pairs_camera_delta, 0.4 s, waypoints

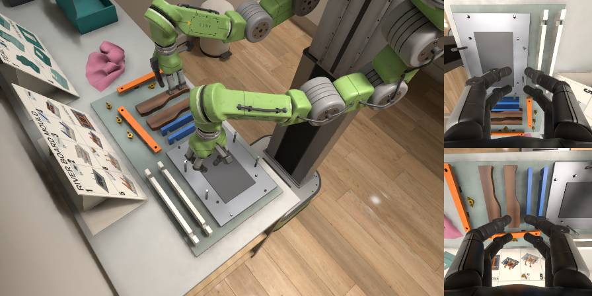R -168 -203 1008, -7 52 85, 62 69 -37, 20, tips 18 -18 147, 18 18 146, -18 18 146, -18 -18 146. L -43 36 874, -7 52 85, -81 47 -35, 20, tips 18 18 146, 18 -18 146, -18 -18 146, -18 18 146. Base. Camera 1789, 7 -52 -85

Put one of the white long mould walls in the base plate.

R: position x=-3 y=+21 z=+33 grip=+1 index index_x=+0 index_y=+0 index_z=+0 middle middle_x=+0 middle_y=+0 middle_z=+0 ring ring_x=+0 ring_y=+0 ring_z=+0 | L: position x=-5 y=+23 z=+34 grip=+1 index index_x=+0 index_y=+0 index_z=+0 middle middle_x=+0 middle_y=+1 middle_z=+0 ring ring_x=+0 ring_y=+0 ring_z=+0 | base forward=+0 left=+0 turn_left=+0.0
